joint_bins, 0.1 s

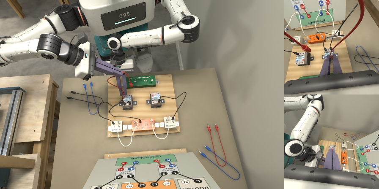R joints 107 66 -76 120 -57 68 -14, 398 -113 312, 21 68 -71, 96 -29 0, 2. L joints 100 -4 -98 111 -116 84 -78, 388 -115 104, 52 -14 -84, -28 -96 -1, 11. Torso joints 305. Base. Camera 780 -145 930, -38 13 -91, 36 93 -2

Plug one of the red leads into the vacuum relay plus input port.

128 128 128 128 128 128 128 1 128 128 127 128 127 127 128 0 128 128 128 128
